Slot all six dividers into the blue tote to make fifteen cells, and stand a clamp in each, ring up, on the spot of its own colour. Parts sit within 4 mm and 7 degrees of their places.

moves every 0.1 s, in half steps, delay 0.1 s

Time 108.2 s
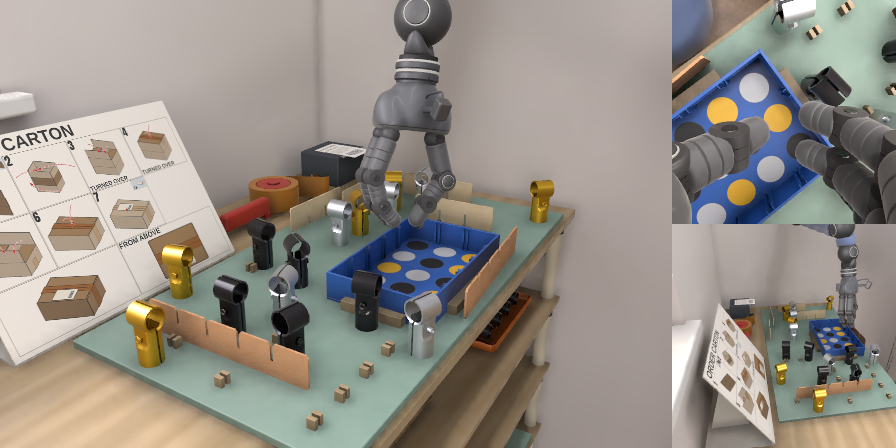C522 R521577450490596475405483473019t500478677i515520678m485520678e568484570

R509498559500512500500 B493505526
R509498561500512500500 B493505526
R509498561500510500500 B493505527
R509498559500510500500e565484542 B493505527
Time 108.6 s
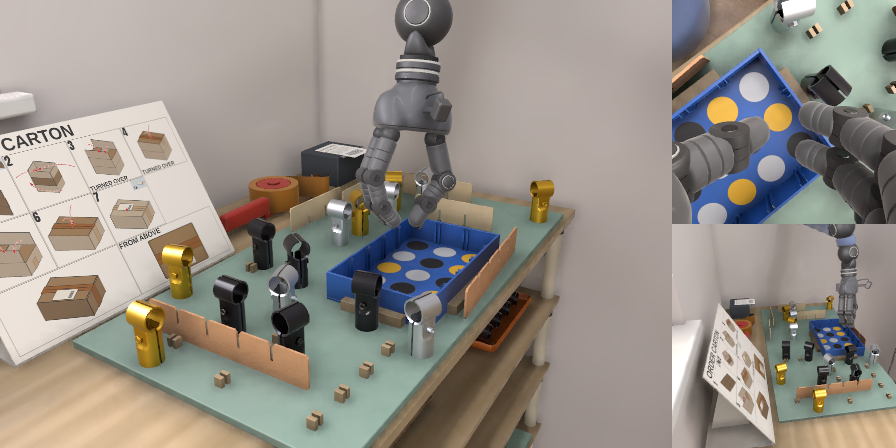C522 R521577450490596476405483474019t500478677i515520678m485520678e570482569

R509498559500510500500e565480542 B493505526
R509496559502512500500 B493505526
R511496561502512500500 B492505527
R511498561500510500500 B492505527
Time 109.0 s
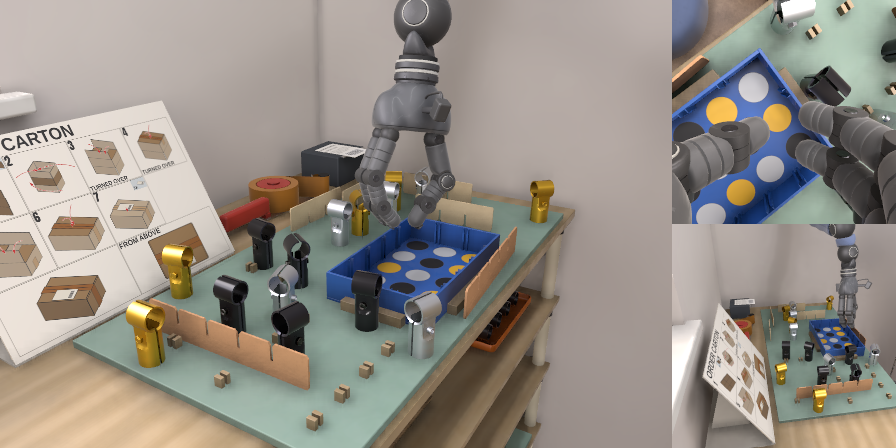C522 R521577450490596476405483474019t500478677i515520678m485520678e571478567

R511498561500510500500 B493505526
R511498561500510500500 B493505526
R509496561500510500500 B493505526
R509496561500512500500 B493505527
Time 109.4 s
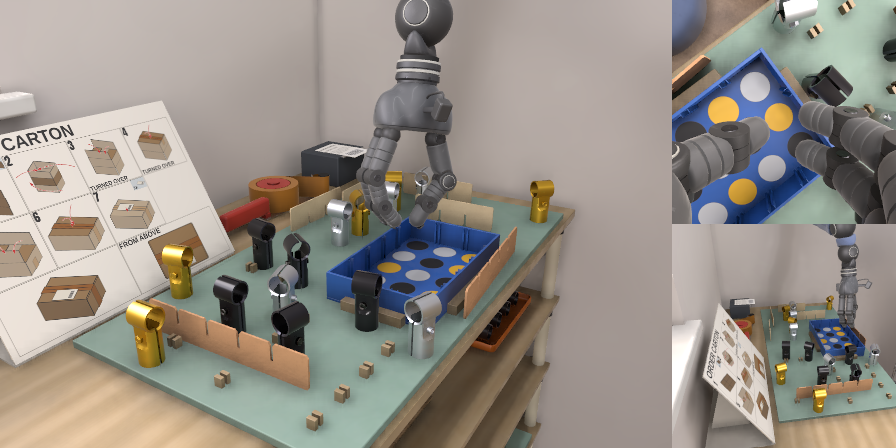C522 R521577450490596475405483474019t500478677i515520678m485520678e575476566

R509496559502512500500 B493505527
R509498559502510500500 B493505526
R509498559500510500500 B493504526
R511498561500510500500 B493504526
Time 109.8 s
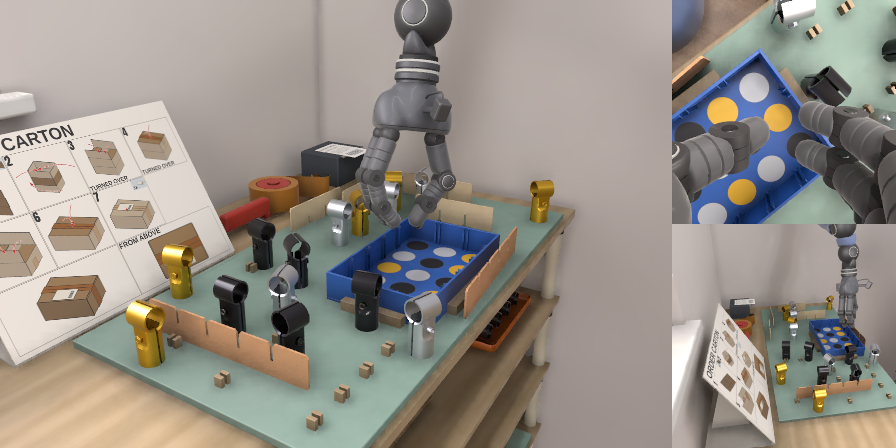C522 R521577450490597476405484474019t500478677i515520678m485520678e577473564

R511498561500510500500 B493505526
R511498559500510500500 B493505525
R509496557500510500500 B493505525
R509496557500510500500 B493505525
